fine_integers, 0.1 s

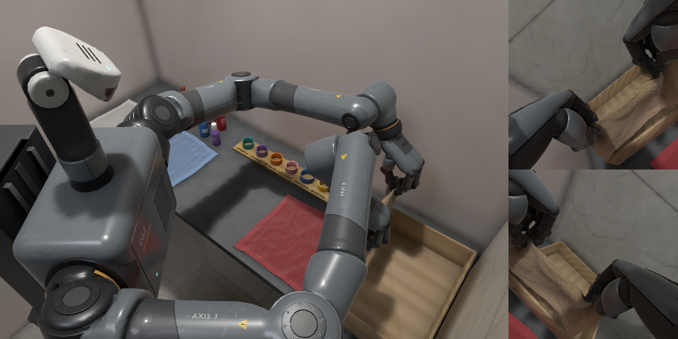R 548 60 229, -1 -1 -100, 86 -51 -1, 0, tips 13 52 118, 24 49 121, 6 61 126, -13 53 122. L 642 197 227, -1 0 -100, -75 66 1, 0, tips 18 -44 121, 25 -59 126, 6 -56 125, -13 -50 121. Base. Camera 345 -417 933, -5 69 -72, 100 2 -4
54790,6025,22912,27302,15532,-174,0,1316,5177,11808,2374,4903,12111,560,6145,12580,-1308,5282,12152,64169,19742,22670,12947,-28546,-131,0,1845,-4419,12097,2456,-5911,12557,560,-5622,12453,-1284,-5005,12084,0,0,0

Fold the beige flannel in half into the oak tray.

54606,6151,22969,27283,15523,-161,0,2229,7644,10151,2274,3506,11415,560,4515,11836,-1316,5269,12118,63987,19864,22762,12940,-28567,-98,0,2317,-7670,10129,2257,-3109,11228,560,-4501,11829,-1292,-4995,12084,1174,-24,-451
